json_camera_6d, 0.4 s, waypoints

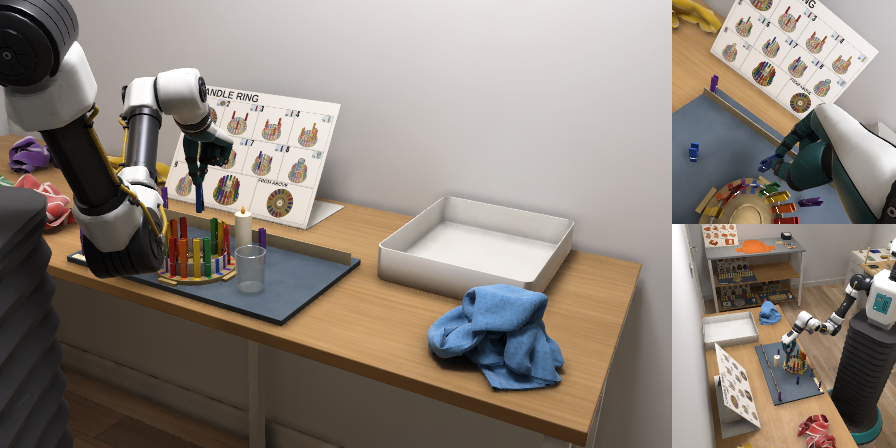R -265 -92 1369, -15 89 43, 35 -36 87, 0, tips 15 37 123, 16 54 125, 6 45 63, -10 42 56, -22 41 51. Base. Camera 586, 3 -93 -36
{"arm": {"position": [-0.265, -0.092, 1.369], "rotation": [-0.926, -0.277, 0.257, 0.348, -0.360, 0.866], "gripper": 0.000, "thumb": [0.015, 0.037, 0.123], "index": [0.016, 0.054, 0.125], "middle": [0.006, 0.045, 0.063], "ring": [-0.010, 0.042, 0.056], "little": [-0.022, 0.041, 0.051]}, "base": [0.000, 0.000, 0.000]}

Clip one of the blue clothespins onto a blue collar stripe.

{"arm": {"position": [-0.253, -0.092, 1.352], "rotation": [-0.964, -0.231, 0.131, 0.216, -0.392, 0.894], "gripper": 0.000, "thumb": [0.017, 0.049, 0.119], "index": [0.019, 0.042, 0.119], "middle": [0.006, 0.045, 0.062], "ring": [-0.011, 0.043, 0.055], "little": [-0.021, 0.041, 0.051]}, "base": [0.000, 0.000, 0.000]}
